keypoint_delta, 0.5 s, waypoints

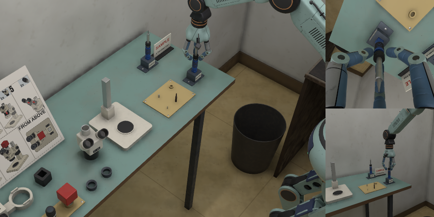R 167 1234 1481, 0 100 0, -84 0 54, 27, tips 0 -21 146, 19 11 147, -19 11 146. Camera 2156, 2 72 69, 100 -3 0

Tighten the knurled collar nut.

R501500500497500544499500456t500500500i500500500m501499500
